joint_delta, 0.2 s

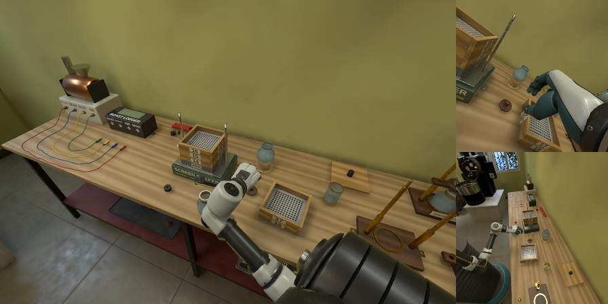R joints -4 14 111 -48 -84 70, 382 -444 171, 16 -45 -88, 29 -83 47, 27, tips 15 26 125, 23 67 125, 7 68 126, -10 40 66, -22 39 59. Torso joints 399. Base. Head -42 40. Camera 59 -61 730, 56 -51 -65, -67 -74 1

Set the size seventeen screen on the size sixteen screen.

R399552543531494572501t500500500i500500500m500500500r500500500l501500499
